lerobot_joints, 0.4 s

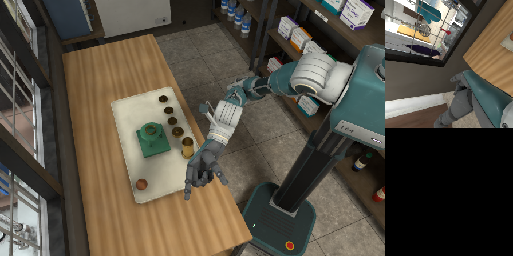R joints -22 38 32 141 46 -56 128, 456 -285 1211, 79 62 0, 50 -63 -59, 72, tips 15 -12 123, 15 106 124, 6 44 75, -10 40 66, -21 39 60. Torso joints 845. Base. Camera 713 -160 1861, -50 -31 -81, -52 85 -1
{"j1.pos": -21.8, "j2.pos": 37.5, "j3.pos": 31.7, "j4.pos": 140.8, "j5.pos": 45.9, "j6.pos": -55.6, "j7.pos": 127.9, "grip.pos": 75, "thumb_x.pos": 15.1, "thumb_y.pos": -12.3, "thumb_z.pos": 123.0, "index_x.pos": 15.4, "index_y.pos": 105.5, "index_z.pos": 123.8, "middle_x.pos": 5.9, "middle_y.pos": 43.9, "middle_z.pos": 74.7, "ring_x.pos": -10.1, "ring_y.pos": 40.2, "ring_z.pos": 66.5, "little_x.pos": -21.1, "little_y.pos": 39.4, "little_z.pos": 59.6, "t1.pos": 844.5, "forward.pos": 0.0, "left.pos": 0.0, "turn_left.pos": 0.0}

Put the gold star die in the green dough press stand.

{"j1.pos": -36.1, "j2.pos": 33.6, "j3.pos": 51.7, "j4.pos": 138.0, "j5.pos": 39.2, "j6.pos": -71.6, "j7.pos": 128.2, "grip.pos": 75, "thumb_x.pos": 14.9, "thumb_y.pos": -12.0, "thumb_z.pos": 123.1, "index_x.pos": 15.4, "index_y.pos": 105.6, "index_z.pos": 124.0, "middle_x.pos": 5.9, "middle_y.pos": 43.5, "middle_z.pos": 74.9, "ring_x.pos": -10.2, "ring_y.pos": 40.2, "ring_z.pos": 66.7, "little_x.pos": -20.8, "little_y.pos": 39.3, "little_z.pos": 59.6, "t1.pos": 844.6, "forward.pos": 0.0, "left.pos": 0.0, "turn_left.pos": 0.0}
